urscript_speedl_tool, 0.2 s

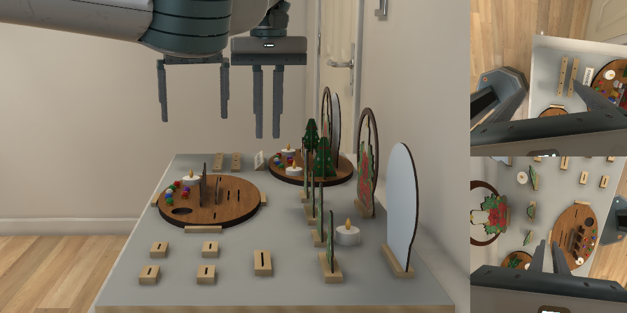R 55 190 940, -1 100 0, -100 -1 2, 18. L -97 207 1227, 0 100 0, 97 0 24, 128. Camera 343, 0 24 97, 100 2 0

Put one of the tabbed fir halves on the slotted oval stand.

speedl(in_tool([-0.054, -0.162, 0.014, 0.00, 0.00, 0.02]), a=5) # right
rq_move(219) # right
speedl(in_tool([0.000, 0.000, 0.000, 0.00, 0.00, 0.00]), a=5) # left
rq_move(1) # left
